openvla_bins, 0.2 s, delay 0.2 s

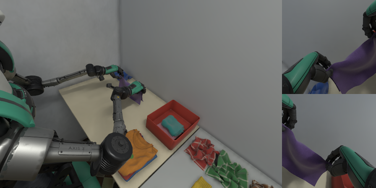R -14 -16 878, 32 38 87, 57 -81 14, 3, tips 15 42 122, 20 60 126, 4 61 126, -13 55 122, -28 56 110. L -149 -124 990, 42 45 79, -72 69 -1, 2, tips 19 -43 121, 21 -60 125, 4 -59 125, -12 -54 122, -28 -56 109. Base. Camera 707, 8 -77 -63

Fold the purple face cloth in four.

128 128 129 129 128 128 0 128 128 128 128 128 128 128 128 128 128 128 128 128 128 128 128 128 128 128 129 127 0 128 128 128 128 128 128 128 128 128 128 128 128 128 128 128 128 128 128
